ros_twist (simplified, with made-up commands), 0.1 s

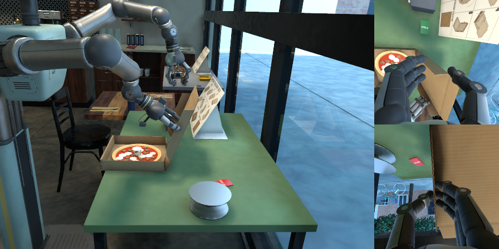R 625 -105 1010, 79 0 -61, 0 100 0, 0, tips 0 -13 144, 23 4 146, 0 4 146, -23 3 145. L 645 192 1134, 24 0 -97, 97 -1 24, 45, tips 0 33 145, 23 -30 146, 0 -31 146, -23 -31 147. Base. Camera 564 -1242 1459, 8 93 -36, 100 -7 4

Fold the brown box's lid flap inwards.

right_twist: {linear: {x: 0.000, y: 0.000, z: 0.000}, angular: {x: 0.00, y: 0.00, z: 0.00}}
right_gripper: {position: 0.000}
right_thumb: {thumb_x: 0.000, thumb_y: 0.000, thumb_z: 0.000}
right_index: {index_x: 0.000, index_y: 0.000, index_z: 0.000}
right_middle: {middle_x: 0.000, middle_y: 0.000, middle_z: 0.000}
right_ring: {ring_x: 0.000, ring_y: 0.000, ring_z: 0.000}
left_twist: {linear: {x: 0.087, y: -0.013, z: 0.047}, angular: {x: 0.02, y: -0.06, z: -0.01}}
left_gripper: {position: 0.045}
left_thumb: {thumb_x: 0.000, thumb_y: 0.000, thumb_z: 0.000}
left_index: {index_x: 0.000, index_y: 0.000, index_z: 0.000}
left_middle: {middle_x: 0.000, middle_y: 0.000, middle_z: 0.000}
left_ring: {ring_x: 0.000, ring_y: 0.000, ring_z: 0.000}
cmd_vel: {linear: {x: 0.000, y: 0.000}, angular: {z: 0.00}}
